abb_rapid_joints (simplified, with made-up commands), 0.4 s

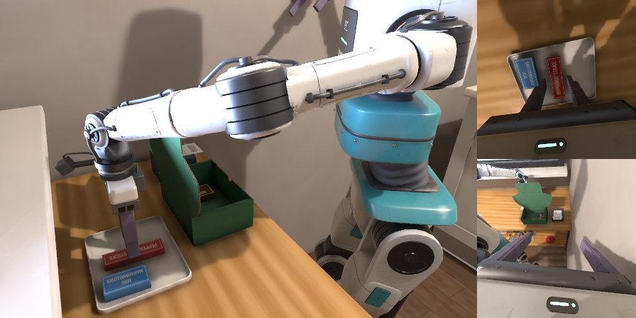R joints 72 147 -43 124 -19 78 144, 229 -365 462, 55 48 -68, 53 -83 -15, 128. L joints 84 37 -104 63 94 -72 60, 573 305 48, 0 0 -100, 55 -83 0, 53. Torso joints 388. Base. Camera 268 812 524, 13 -88 -46, -99 -15 0
T_ROB_R: MoveAbsJ [71.8,146.8,-42.6,123.6,-19.5,78.5,143.6], v10, fine, tool0;
T_ROB_R: g_MoveTo 128.0;
T_ROB_L: MoveAbsJ [83.7,37.1,-104.1,63.1,93.7,-71.6,59.7], v10, fine, tool0;
T_ROB_L: g_MoveTo 53.1;
Set_torso [388.3];
Set_base [0.0,0.0,0.0];

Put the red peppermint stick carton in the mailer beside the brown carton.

T_ROB_R: MoveAbsJ [71.8,146.8,-42.5,123.5,-19.4,78.6,143.6], v10, fine, tool0;
T_ROB_L: MoveAbsJ [82.3,35.6,-106.7,61.0,94.9,-68.1,58.9], v80, fine, tool0;
Set_torso [387.4];
Set_base [-0.3,0.0,0.0];
